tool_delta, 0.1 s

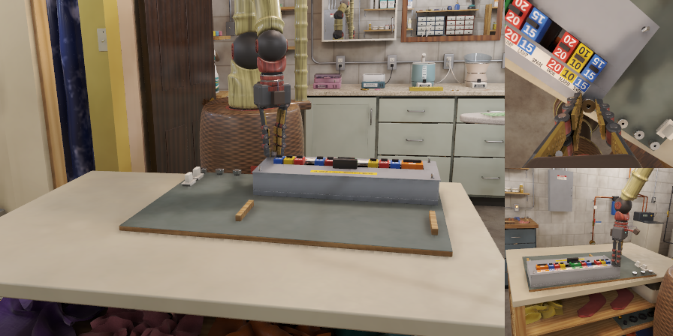R 48 314 1423, 0 100 0, -92 0 -40, 22. Camera 410, -1 25 97, 100 3 0

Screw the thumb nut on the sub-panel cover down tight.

R501500499500500563489
